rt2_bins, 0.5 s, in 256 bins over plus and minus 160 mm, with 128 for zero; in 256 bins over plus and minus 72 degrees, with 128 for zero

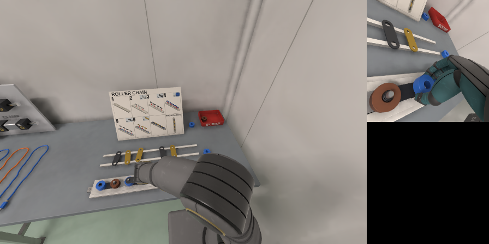R 329 174 55, 1 0 -100, 65 -76 0, 33, tips 11 15 104, 18 60 105, 3 60 105. Base. Head -8 43. Camera 21 148 670, 72 -10 -68, -14 -99 0

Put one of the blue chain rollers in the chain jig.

0 128 126 128 128 128 128 199 128 128 128 128 128 128 128 128 128 128 128 128 128 128
